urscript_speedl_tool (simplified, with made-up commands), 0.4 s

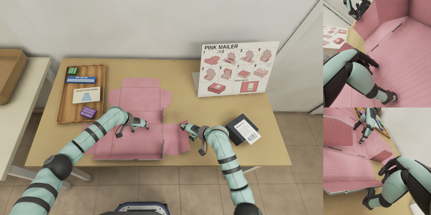R 154 832 326, -10 99 10, -71 -14 69, 23, tips 16 15 89, 14 66 91, 5 36 63. L -75 883 367, 3 100 1, -98 3 -18, 47, tips 16 4 103, 13 -74 107, 5 -36 62. Base. Camera 897, 3 87 49, 100 -4 0

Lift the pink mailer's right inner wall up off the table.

right: speedl(in_tool([-0.052, -0.062, 0.066, -0.06, -0.01, -0.01]), a=5)
right: rq_move(177)
right: set_thumb([-0.010, -0.008, 0.004])
right: set_index([0.000, 0.000, 0.000])
right: set_middle([0.000, 0.000, 0.000])
left: speedl(in_tool([0.000, 0.001, 0.000, 0.00, 0.00, 0.00]), a=5)
left: rq_move(106)
left: set_thumb([0.000, 0.000, 0.000])
left: set_index([0.001, -0.005, -0.003])
left: set_middle([0.000, 0.000, 0.000])
set_base([0.000, 0.000, 0.000])
